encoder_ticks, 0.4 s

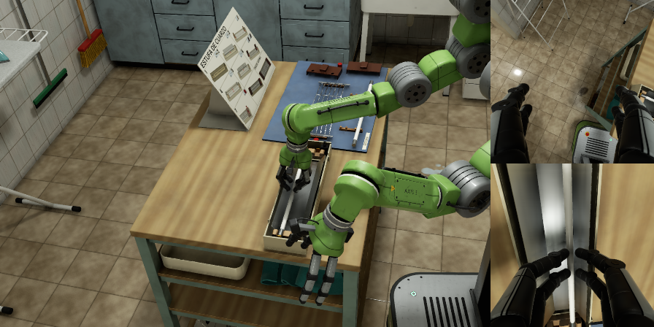R joints -14 -3 59 32 27 -98 54, 552 -94 57, 11 -2 -99, 98 -18 11, 7, tips 18 -11 147, 18 12 147, -18 12 147, -18 -10 147. L joints 30 -22 73 74 52 -124 119, 505 400 273, 43 8 -90, 21 -98 1, 126, tips 18 74 147, 18 -74 147, -18 -74 147, -18 74 147. Torso joints 782. Base. Camera 464 1168 1246, 13 -75 -65, -99 -9 -10
1891,2015,2716,2411,2358,931,2666,7,18,-11,147,18,12,147,-18,12,147,-18,-10,147,2389,1799,2882,2884,2640,634,3405,126,18,74,147,18,-74,147,-18,-74,147,-18,74,147,782,0,0,2048

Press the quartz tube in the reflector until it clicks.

1890,2021,2710,2408,2356,935,2664,0,18,-2,145,18,2,144,-18,0,144,-18,0,144,2389,1799,2882,2884,2640,634,3405,126,18,74,147,18,-74,147,-18,-74,147,-18,74,147,782,0,0,2048
